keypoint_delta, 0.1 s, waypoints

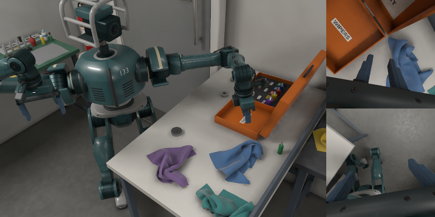R -469 587 760, 0 100 0, -98 0 -22, 110. L 268 744 849, 17 98 2, 1 2 -100, 31. Base. Camera 879, -6 62 78, 100 9 0

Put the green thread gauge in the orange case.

R501500499499501501499500501 L474504442504500500501501500 B500500500
